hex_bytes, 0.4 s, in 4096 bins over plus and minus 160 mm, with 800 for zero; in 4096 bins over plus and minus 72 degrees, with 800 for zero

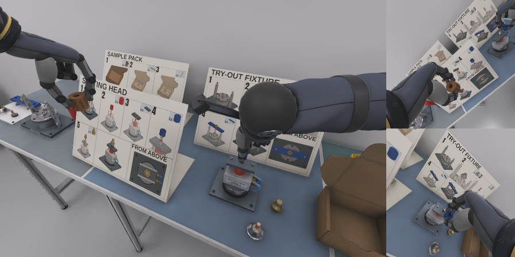R 121 337 313, 0 100 0, 36 0 93, 14, tips 15 32 124, 23 61 126, 6 61 125, -10 42 56, -22 42 51. L -243 202 346, 0 100 0, -56 0 -83, 25, tips 16 -25 124, 24 -65 126, 7 -66 125, -10 -43 56, -22 -42 51. Base. Camera 534, 0 64 77, 100 0 0

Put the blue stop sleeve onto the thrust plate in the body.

7E196A8C87FA7F9841FF5800800800800800800800800800800800800800800800800800800800800800E4A800800800800800800800800800800800800800800800800800800
